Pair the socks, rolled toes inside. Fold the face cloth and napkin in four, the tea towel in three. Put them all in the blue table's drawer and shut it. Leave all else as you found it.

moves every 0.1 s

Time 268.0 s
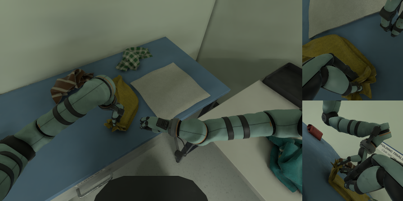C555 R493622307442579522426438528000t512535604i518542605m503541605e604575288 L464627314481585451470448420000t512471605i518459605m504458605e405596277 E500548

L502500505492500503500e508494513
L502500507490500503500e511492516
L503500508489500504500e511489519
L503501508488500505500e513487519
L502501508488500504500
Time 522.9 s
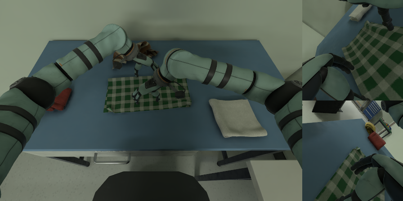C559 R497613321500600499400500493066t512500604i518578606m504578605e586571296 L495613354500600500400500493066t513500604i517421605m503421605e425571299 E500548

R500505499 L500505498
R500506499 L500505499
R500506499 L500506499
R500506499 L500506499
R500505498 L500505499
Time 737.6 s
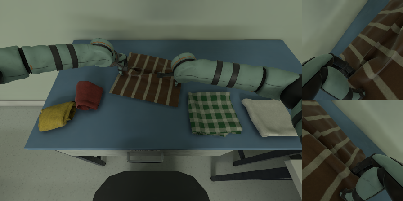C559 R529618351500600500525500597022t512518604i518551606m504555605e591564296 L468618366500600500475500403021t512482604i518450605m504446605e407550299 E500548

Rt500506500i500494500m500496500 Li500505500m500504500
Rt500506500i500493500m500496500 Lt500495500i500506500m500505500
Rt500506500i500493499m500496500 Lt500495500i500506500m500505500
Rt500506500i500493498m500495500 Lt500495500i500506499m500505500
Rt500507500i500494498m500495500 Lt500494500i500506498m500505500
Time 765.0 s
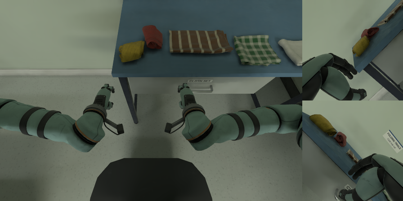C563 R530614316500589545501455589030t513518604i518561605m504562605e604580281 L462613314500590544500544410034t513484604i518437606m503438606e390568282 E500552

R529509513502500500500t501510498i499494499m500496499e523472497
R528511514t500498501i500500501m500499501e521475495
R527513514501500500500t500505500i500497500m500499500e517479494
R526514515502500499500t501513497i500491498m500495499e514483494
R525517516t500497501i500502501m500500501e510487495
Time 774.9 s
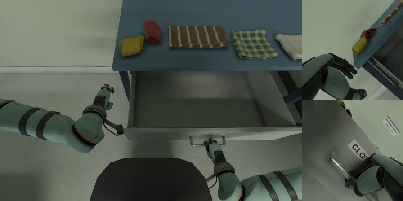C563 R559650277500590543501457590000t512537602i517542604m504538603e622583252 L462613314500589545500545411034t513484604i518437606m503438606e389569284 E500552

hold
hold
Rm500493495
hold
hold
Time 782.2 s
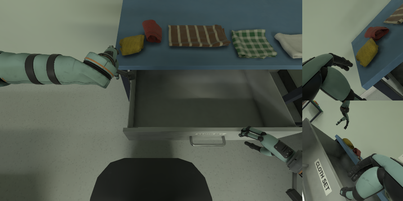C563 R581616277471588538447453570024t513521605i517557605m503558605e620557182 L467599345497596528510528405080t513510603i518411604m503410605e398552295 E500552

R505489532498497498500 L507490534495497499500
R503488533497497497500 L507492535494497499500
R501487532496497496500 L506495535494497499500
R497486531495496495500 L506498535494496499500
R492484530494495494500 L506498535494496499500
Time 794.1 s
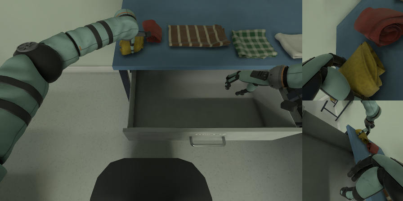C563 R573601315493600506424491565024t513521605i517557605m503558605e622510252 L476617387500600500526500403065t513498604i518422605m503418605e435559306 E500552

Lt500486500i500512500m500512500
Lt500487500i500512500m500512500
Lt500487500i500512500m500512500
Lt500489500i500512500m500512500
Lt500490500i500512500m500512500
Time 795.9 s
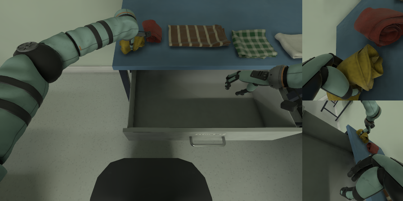C563 R573601315493600506424491565024t513521605i517557605m503558605e622510252 L476617387500600500526500403012t513474604i518450605m503448605e435559306 E500552

Lt501493498m501503499
hold
Lt500494499i499504499m500502500
Lt501492498i499505498m500503499
Lt501491498i499506498
Lt501492498
Li500505499
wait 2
Lt501493498m500502499
hold
Lt500494499i500504499
hold
Lt501493498i500505498
Lt501493498
Lt501494499i499504499
Lt501493498i499505498
Lt501490497i499507498m500503499
hold
Lt501490497
Lt501489498i500507498m500504499
hold
Lt501490498
Lt501492498i500506498
Lt501493498i500505498m500503499
Lt500495499i500504499m500502499
L499496498t500496499i499503499
L499492498t500496499
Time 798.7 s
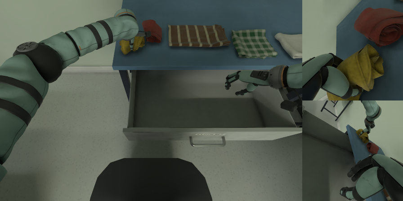C563 R573601315493600506424491565024t513521605i517557605m503558605e622510252 L476616387500600500525500403013t513475605i518449606m503448605e435558306 E500552

L499487498t500496499
L500484497m500501500
L500482496t500496499i500503500
L500481496
L499480497
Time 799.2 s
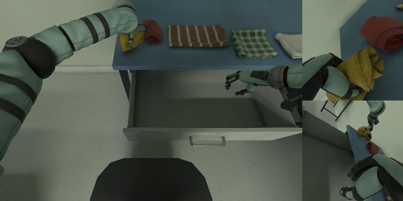C563 R573601315493600506424491565024t513521605i517557605m503558605e622510252 L476609386500600500526500403015t512476605i518449606m503448606e432555307 E500552

L500481497i500503499e498489501
L500481497
L499480497t500496499
L499482497
L500483497
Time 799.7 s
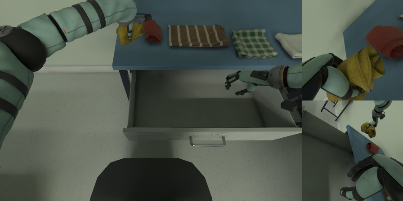C563 R573601315493600506424491565024t513521605i517557605m503558605e622510252 L476599385500600500525500403015t512476605i518450606m503448606e430549307 E500552

L500486497
L499490498
hold
hold
hold
L499498498
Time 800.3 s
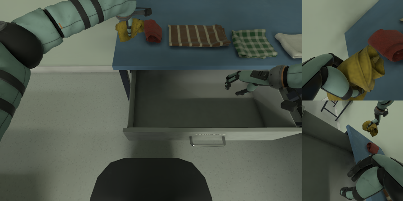C563 R573601315493600506424491565024t513521605i517557605m503558605e622510252 L476595385500600500526500403015t512476605i518450606m503448606e430547307 E500552

L500498495
L501498491500501499500
L503498485500502499500
L505498478500503500500
L507499473500504500500
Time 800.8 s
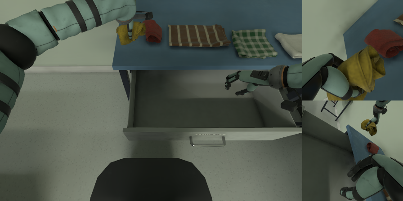C563 R573601315493600505424491565024t513521605i517557605m503558605e622510252 L478595378500600500523500403015t512476605i518450606m503448606e425548307 E500552

L508498471500504500500
L509498470499504500500e491497498
L510499470499504500500e493496498
L510499470499503500500
L510499470499503500500
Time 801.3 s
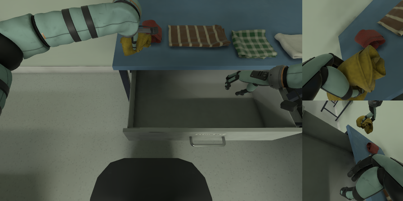C563 R573601315493600506424491565024t513521605i517557605m503558605e622511252 L483595364500600501516501401015t512476605i518450606m503448606e420547305 E500552

L510500470500504500500
L510502471500504500500t500495499
L510505472500503500500
L510508472501503500500
L510510473501503500500
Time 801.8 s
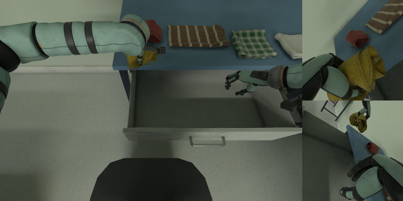C563 R573601315493600506424491565024t513521605i517557605m503558605e622511253 L490598347500600502509502400015t513476605i518450606m503448606e419548305 E500552

L510512474501503500500
L510515476502504500500
L509519480502504500500
L506523486501503500500
L504526493501502500500
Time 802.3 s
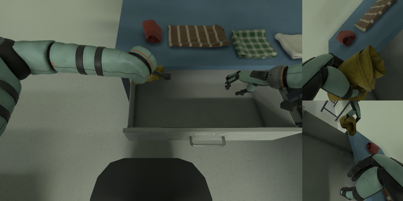C563 R573601315493600506424491565024t513521605i517557605m503558605e622511253 L495607337500600505503505400015t513476605i518450606m503448606e421555305 E500552

L502528498502501500500t500496499
L501529499502501500500
L500529498501502500500e503517497
L500529498t500495499i500503499e503515497
L500529499501501499500i500504499m501502499e504517495
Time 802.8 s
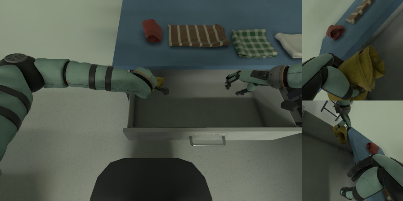C563 R573601315493600505424491565024t513521605i517557605m503558605e622510252 L496625336500600507500507400015t513476605i518450606m503448606e423565303 E500552

L500528499t500494499e505516494
L500528499e506516495
L500528501501500500500e506516495
L500527505e507514496
L499526510t500496499e508511497
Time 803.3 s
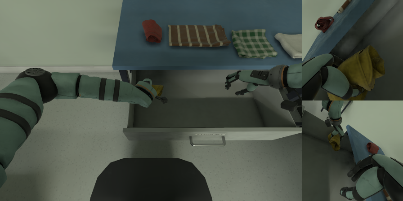C563 R573601315493600506424491565024t513521605i517557605m503558605e622510252 L496642337500600508500508400014t513475605i518450606m504448605e427573300 E500552

L499523514i500503499e509509497
L499520516e510507498
L499516514e510505499
L499510511
L499505507t499495499
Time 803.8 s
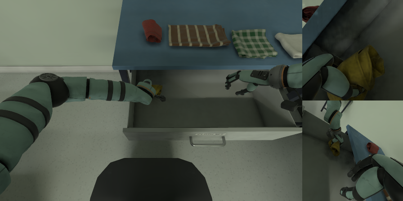C563 R573601315493600506424491565024t513521605i517557605m503558605e622510252 L496652344500600508500508400014t513476605i518450606m504448605e432577299 E500552

hold
hold
hold
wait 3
L500500499
L500503499
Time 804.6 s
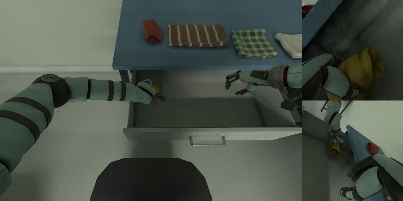C563 R573601315493600506424491565024t513521605i517557605m503558605e622510252 L496654346500600508500508400014t513476605i518450606m504448605e432578299 E500552

L499505499
L499507499
L500508499
L499508499
L499508499
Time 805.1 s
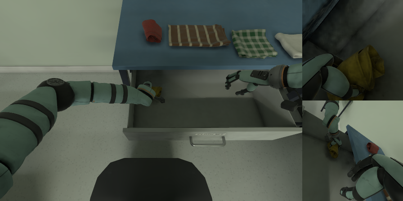C563 R573601315493600506424491565024t513521605i517557605m503558605e622510252 L496659346500600508500508400014t513476605i518450606m504448605e434580298 E500552

L499508499
L500506499
L499503500
hold
L499499499
hold
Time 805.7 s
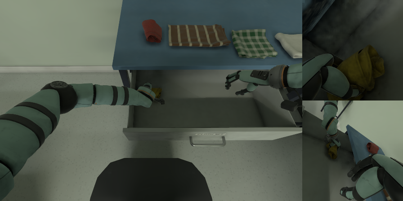C563 R573601315493600506424491565024t513521605i517557605m503558605e622510252 L496662346500600508500508400014t513476605i518450606m504448605e435582297 E500552

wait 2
Lt499504501i500494501m499493501
Lt499519502i500477502m499480502
Lt500529500i499467500m500469500
Lt500527498i499471497
Lt500516497i499485497m500485498
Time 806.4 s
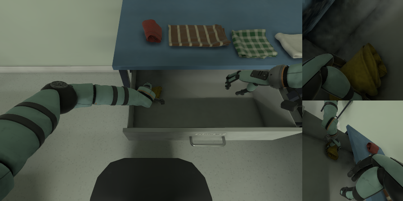C563 R573601315493600506424491565024t513521605i517557605m503558605e622510252 L496662346500600509500509400074t513504605i518417606m503418606e435582297 E500552

Lt500506499i500496499m500494499
hold
hold
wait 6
L499497499
hold
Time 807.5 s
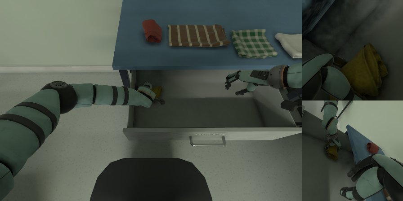C563 R573601315493600506424491565024t513521605i517557605m503558605e622510252 L496662346500600509500509400080t513507604i518415605m503415606e435582297 E500552

hold
hold
hold
hold
L500498499
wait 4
L499498499
hold
hold
hold
L499495501501500500500t500504499i500496499m500496500
L499490503502500500500
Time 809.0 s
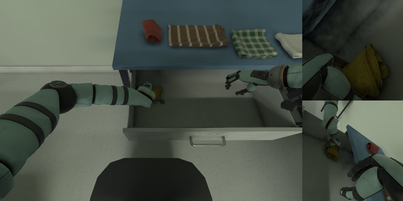C563 R573601315493600506424491565024t513521605i517557605m503558605e622510252 L496661346500600509500509400080t513508604i518414605m503414606e435582297 E500552

L499484503503500500500t500503499e497491504
L499478501504500500500e495489505
L500475499505500500500e492491504
L499474497504500500500e491492503
L499474495503500500500e491491503
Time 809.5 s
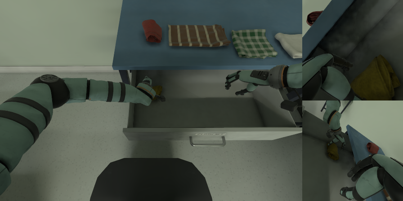C563 R573601315493600506424491565024t513521605i517557605m503558605e622510253 L496651347500599516500516401080t513511603i518412605m503411606e431577299 E500552

L499475493e492491503
L499478488e492493502
L499481483e492495501
L499482482
L499481482
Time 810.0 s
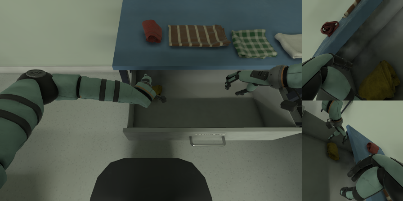C563 R573601315493600505424491565024t513521605i517557605m503558605e622510253 L496638340500598518500518402080t513511603i518412605m503411606e426574300 E500552

L498480483
L497479484
L497478486499500500500e493492502
L496478487e493490503
L495477488499500500500
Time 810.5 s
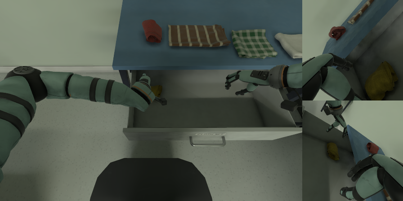C563 R573601315493600506424491565024t513521605i517557605m503558605e622510253 L495628333500599517500517401080t513511603i518412605m503411606e421571300 E500552

L493476489498500500500
L493477489497500500500
L492477490
L492476491498500501500
L491477491497500501500e493483503
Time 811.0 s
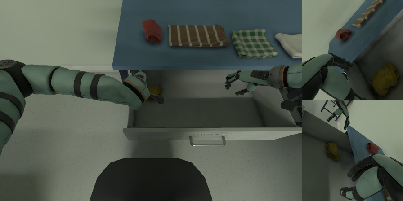C563 R573601315493600506424491565024t513521605i517557605m503558605e622510252 L491614327500599513499513401080t513511603i518412605m503411606e416565301 E500552

L492477492497500500500
L492479493497500500500
L493484495
L495488496499500500500
hold
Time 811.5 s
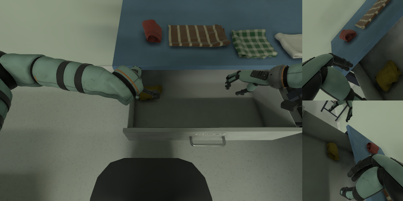C563 R573601315493600506424491565024t513521605i517557605m503558605e622510252 L488605323500600509499509400080t513511603i518412605m503411606e413558301 E500552

L499497499
hold
hold
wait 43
B500501504
B502504515
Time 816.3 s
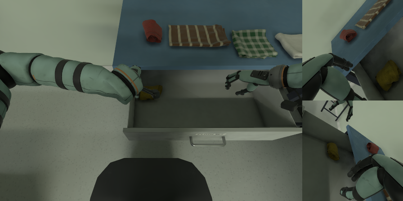C563 R573601315493600506424491565024t513521605i517557605m503558605e622510253 L488605323500600509499509400080t513511603i518412605m503411606e412558301 E500552

B503508529
B504511542
B505514553
B506517563
B506519569
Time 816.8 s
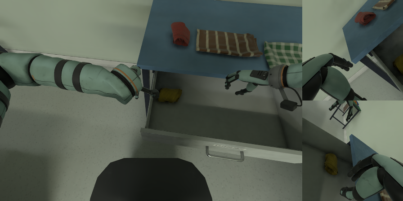C563 R572601315493600505424491565024t513521605i517557605m503558605e621510253 L487605323500600509499509400080t513511603i518412605m503411606e412558301 E500552

B506519571
B506518570
B506518566
B505516559
B504513550
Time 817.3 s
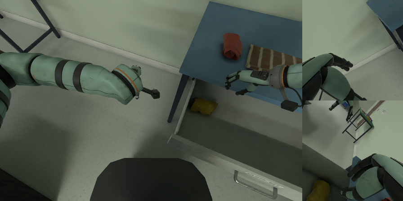C563 R573601315494600505424492565024t513521605i517557605m503558605e620510255 L488605323500600509499509400080t513511603i518412605m503411606e410557299 E500552

B504510538
B503507524
B501503510
hold
hold
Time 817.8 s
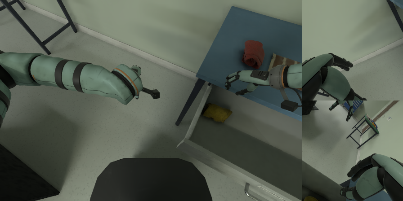C563 R573601315494600505424492565024t513521605i517557605m503558605e622510252 L488605323501600509499509400080t513511603i518412605m503411606e413557301 E500552

hold
hold
hold
hold
hold
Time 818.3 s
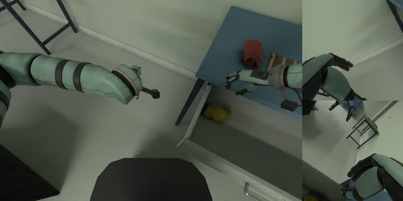C563 R573601315494600505424491565024t513521605i517557605m503558605e622510252 L488605323500600509499509400080t513511603i518412605m503411606e413557301 E500552

hold
hold
hold
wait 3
E488499
E461497
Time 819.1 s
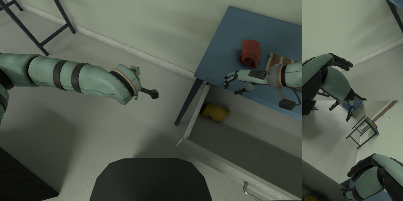C563 R570601317493600505422491562024t513521605i517557605m503558605e621510256 L485605323500600509502509400080t513511603i518412605m503411606e411558299 E498552

E430495
E407494
E403494
E421495
E452497
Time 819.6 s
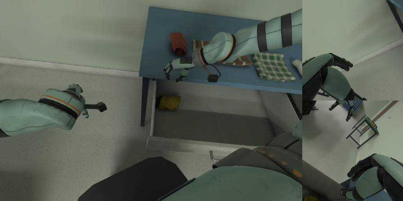C560 R527602338492600502403491523024t513521605i517557605m503558605e599511305 L448605307496600508544509411080t513511603i518412605m503411606e391558253 E473550

hold
hold
hold
hold
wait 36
Re504505500
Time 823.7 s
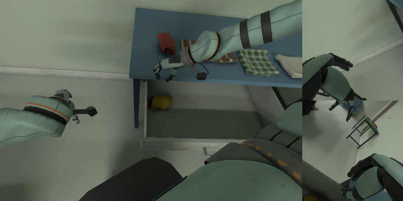C559 R522602340492600502402491519024t513521605i517557605m503558605e596511309 L444606305496600508548509413080t513511603i518412605m503411606e390558248 E470550

Re507510500
Re510512499
Re509512499
Re506512500
Re507510499
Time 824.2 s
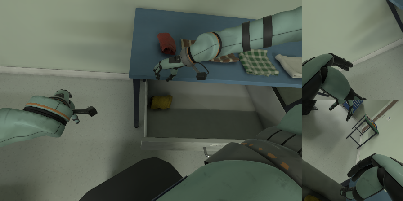C559 R522602340492600502402492519024t513521605i517557605m503558605e601517308 L444606304496600508548509413080t513511603i518412605m503411606e390558248 E470550

Re507510499
hold
hold
hold
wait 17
R499497499
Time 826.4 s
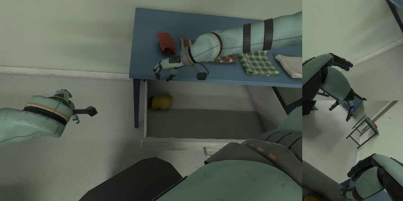C559 R522602340492600502402491519024t513521605i517557605m503558605e603520308 L444606304496600508548509413080t513511603i518412605m503411606e390558248 E470550

R500495503502500501500
R500491509505501503500
R500487515507501504500
R501482521510501505500
R503477527513503507500e504498494
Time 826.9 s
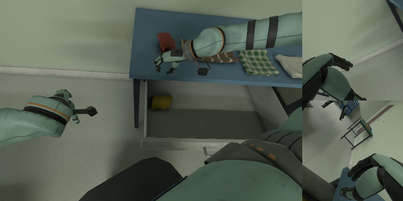C559 R522597347486598512403484519024t513521605i517557605m503558605e605520306 L444606304496600508548509413080t513511603i518412605m503411606e390558248 E470550

R505472533516505508500e505497494
R508467539518506508500e506500493
R512463544521508508500e507502493
R518461547523511507500
R525459549524513506500
